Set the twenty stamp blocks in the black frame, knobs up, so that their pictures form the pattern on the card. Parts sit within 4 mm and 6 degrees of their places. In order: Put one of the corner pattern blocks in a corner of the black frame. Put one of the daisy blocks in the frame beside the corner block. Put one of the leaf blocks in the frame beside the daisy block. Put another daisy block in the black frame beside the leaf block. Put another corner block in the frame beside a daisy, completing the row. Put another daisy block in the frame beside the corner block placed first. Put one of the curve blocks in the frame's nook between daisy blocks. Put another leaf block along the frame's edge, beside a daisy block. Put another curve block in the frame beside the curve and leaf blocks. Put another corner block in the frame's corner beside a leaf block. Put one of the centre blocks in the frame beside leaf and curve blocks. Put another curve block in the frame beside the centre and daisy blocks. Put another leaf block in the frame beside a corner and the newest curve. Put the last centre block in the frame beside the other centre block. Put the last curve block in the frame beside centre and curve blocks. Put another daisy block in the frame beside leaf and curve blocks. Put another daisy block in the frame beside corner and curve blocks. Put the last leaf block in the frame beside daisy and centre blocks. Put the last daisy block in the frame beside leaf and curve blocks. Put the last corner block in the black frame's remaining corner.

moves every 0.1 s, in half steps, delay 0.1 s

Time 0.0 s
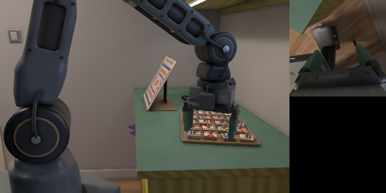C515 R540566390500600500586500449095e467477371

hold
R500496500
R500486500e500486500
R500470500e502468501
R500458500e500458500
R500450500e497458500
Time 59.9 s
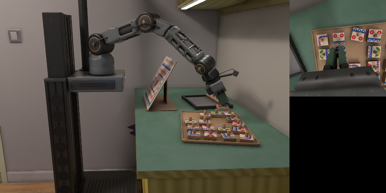C515 R593587532549587498496500400010e506495565

R535498604502490499500
R535500602502490499500
R535500604500492500500
R535500602500492500500
R535498602500492500500
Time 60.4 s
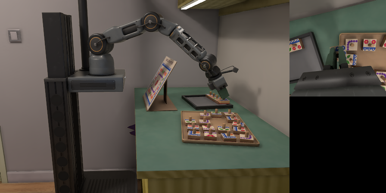C515 R603587561549587502504500400010e511494578

R533500603500492500500
R531502597500492500500
R528506583500492500500
R522508564502492499500
R515512545502494499500
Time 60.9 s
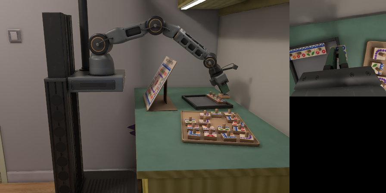C515 R611587587549587506512500401010e515499591

R509512527500496500500
R504508511
R501504502
R500502500
hold
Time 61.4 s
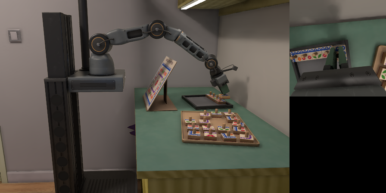C515 R614590594549587508515500401010e516503594

hold
hold
hold
R500514500
R500528500
R500534500
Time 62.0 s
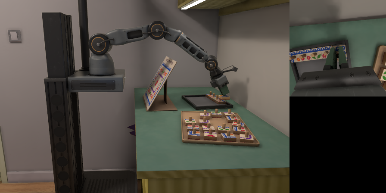C515 R614592594549587508515500401010e517504594

R499534498
R500530500
R500524500
R504512501
R504508501
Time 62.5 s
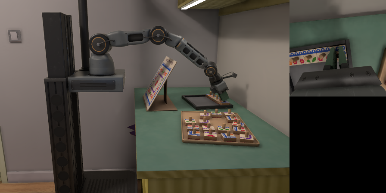C515 R614600594549587508515500401010e518510594

R503506501
R500504500
R500502500
hold
hold
R500502500500500500518
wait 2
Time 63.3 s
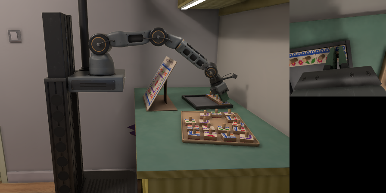C515 R614601594549587508515500401010e518512594

hold
hold
hold
R500490500
R500472500
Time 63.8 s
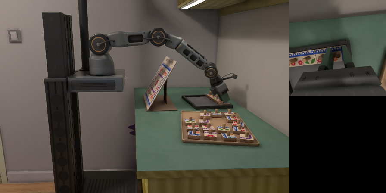C515 R614601594549587508515500401028e518512594

R492458488501498502500
R479454469498494507500
R464464444498490511500
R449484424497488516500
R441496412497488516500
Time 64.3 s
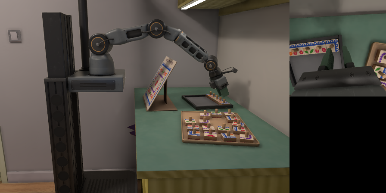C515 R608591585543590509520500402028e516502591

R440500410497486516500
R438502409496486518500
R438502409494488519500
R440502409493488517500
R440502409492486515500
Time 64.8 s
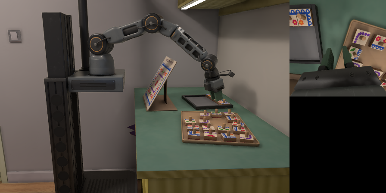C515 R592591561527596509532500405028e512496578

R440502409492486515500
R440500409493488517500
R440500410493488517500
R440502409492488515500
R440500409492488515500
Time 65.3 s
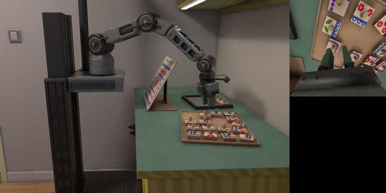C515 R575592535512599506544500410028e507495566

R440500409491486516500
R439502407491486516500
R439502407491488516500
R443504414490488514500
R450508426490488514500
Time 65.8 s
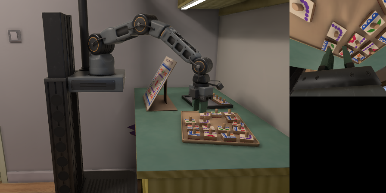C515 R558592510497600499555500416028e501498555

R462514443489488512500
R477520463492490509500
R490520482496494506500
R497514492
hold
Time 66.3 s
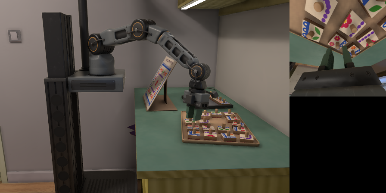C515 R551596499489599492562500422028e499504550

R500502500
hold
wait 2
R501508502
R501518502
R500524500
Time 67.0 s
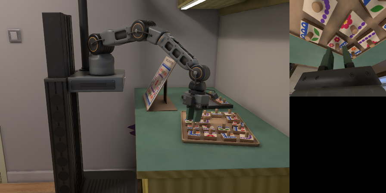C515 R551598499489599492562500422028e500505550

R500524500
R500518500
R500512500
hold
hold
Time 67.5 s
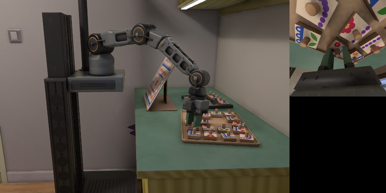C515 R551603499489599492562500422028e500509549

hold
R500500500500500500473
hold
hold
hold
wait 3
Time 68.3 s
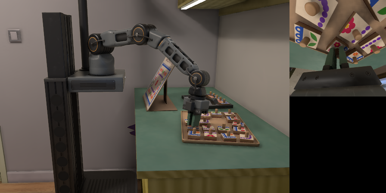C515 R551603499489599492562500422012e500509549

hold
R500490500
R500472500
R502450506500506500500
R503434514500516500500
R511438539500528500500
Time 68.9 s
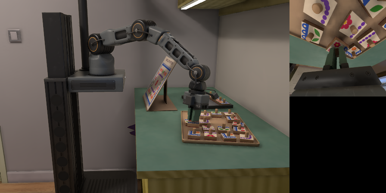C515 R551595500489599492559500419011e500504550

R521464573500540500500
R528486596501548502500
R531496606501556502500
R529500604500558500500
R529500606501560497500
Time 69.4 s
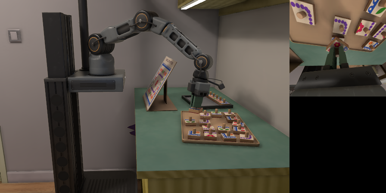C515 R557588522486599497520500402011e503494559

R531502606502562499500
R531500606502562499500
R531500604500560500500
R531500606500560500500
R533500603502560499500
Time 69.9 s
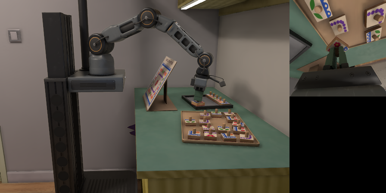C515 R566588551487599504463499407011e507490572

R533500603502560499500
R531500604500560500500
R532500607500560500500
R531498606502560499500
R533498603502560499500
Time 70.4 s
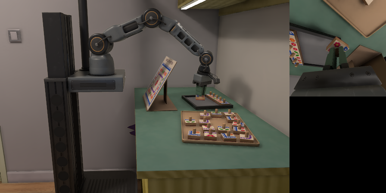C515 R575588580491599511419499441011e511489585

R533500603500560500500
R533500603500560500500
R533500603500560500500
R532500601499560498500
R533500603501562497500
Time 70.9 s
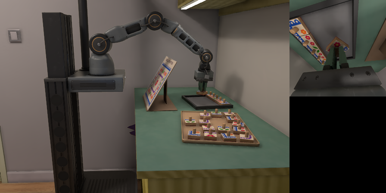C515 R584588608498599513400499494011e513492599

R531500604502562499500
R530502595500556500500
R526504584500546500500
R520508565502536499500
R515512544502526499500
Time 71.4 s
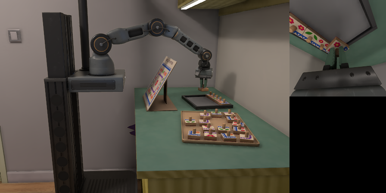C515 R591589634505599512410499543011e514500612

R508512525500516500500
R504510511
hold
R500502500
hold
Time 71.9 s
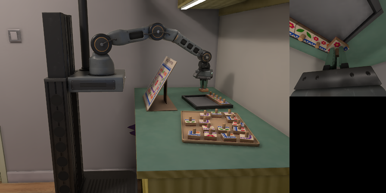C515 R593592639507599512415499552011e515505616

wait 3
R500514500
R500528500
R500534500
R500534500
R500528500
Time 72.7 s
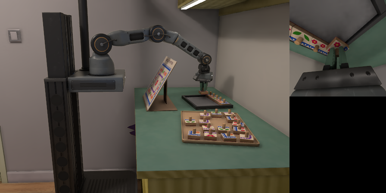C515 R593597639506599512415499552011e516509616

R500524500
R503514503
R504508507
R504504505
R500504500
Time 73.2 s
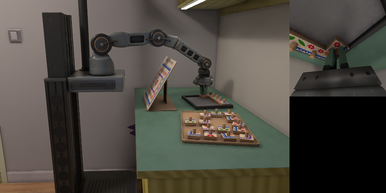C515 R594602639506599512415499552011e516514616

R500504500
hold
hold
R500502500500500500516
hold
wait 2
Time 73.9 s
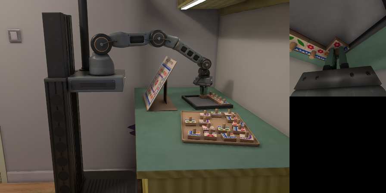C515 R594602639507599512415500552012e516515616

hold
hold
hold
hold
R500492500
R500476500
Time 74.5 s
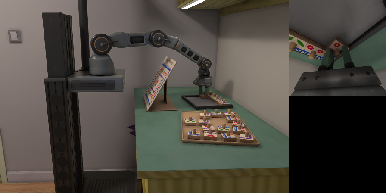C515 R594603640507599512415500552028e516515616

R501462491500494500500
R502452474496484501500
R502460451493472504500
R507478426491462505500
R510494410487454504500
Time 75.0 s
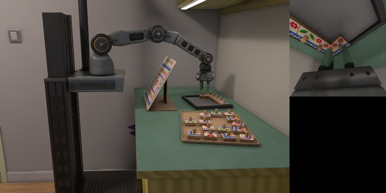C515 R594593634504599510409500542028e516508614

R509500406484448503500
R509500406484444501500
R509500408485444499500
R511500408485444499500
R512500405482442498500
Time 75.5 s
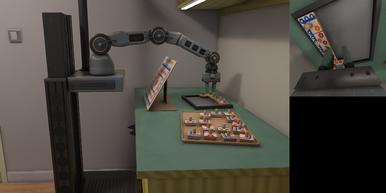C515 R596593609500600497400500493028e518511604

R513500407484442495500
R512498410485444492500
R513498407487444492500
R514500409487442492500
R514500409488442489500
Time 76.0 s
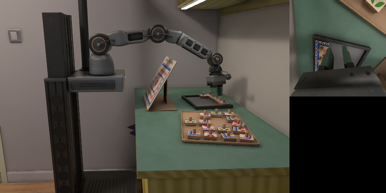C515 R600593583510598486418500442028e518508594

R514498409489442487500
R514498411491444486500
R515500413491444486500
R512502418494446487500
R511504427496454487500
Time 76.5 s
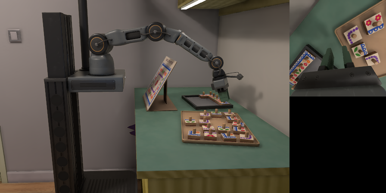C515 R604593558530595487460501408028e515506581

R509510444497466491500
R506514466498476494500
R504512482499484496500
R501508491
R499506498
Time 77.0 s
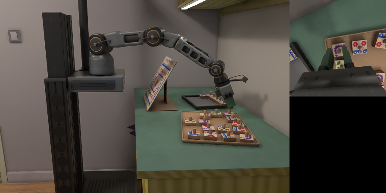C515 R606595545540592496489500401028e514512573

hold
hold
hold
R501508502
R500520500
R500526500
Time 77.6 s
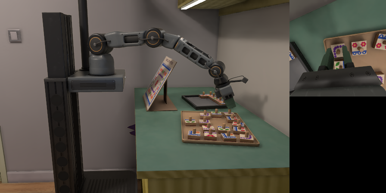C515 R606596545540592496489500401028e514513572

R498524501
R500516500
R500510500
R500506500
hold
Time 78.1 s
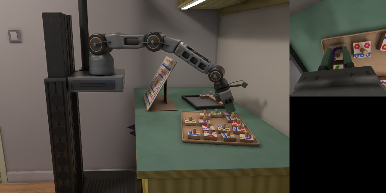C515 R606602545540592496489500401028e514518572

R500500500
hold
R500500500500500500473
hold
hold
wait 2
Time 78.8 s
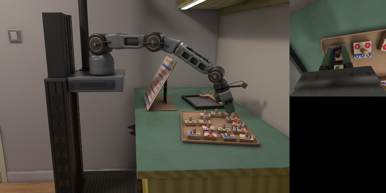C515 R606602545540592496489500401020e514518572

hold
hold
hold
R500496500
R500482500
R500462500
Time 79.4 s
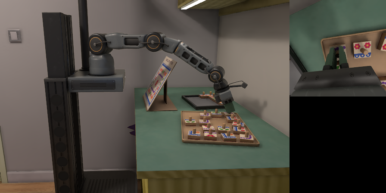C515 R606601545540592496489500401011e514518572

R498442507500498500500
R496432520500496500500
R493450553500492500500
R491474585500492500500
R488490603500492500500
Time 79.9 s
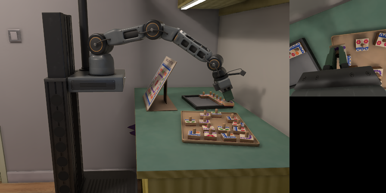C515 R605588553541591497493500400011e513503575

R487496606501492502500
R488500603501490502500
R489500605500490500500
R487500606500492500500
R486500604502492499500
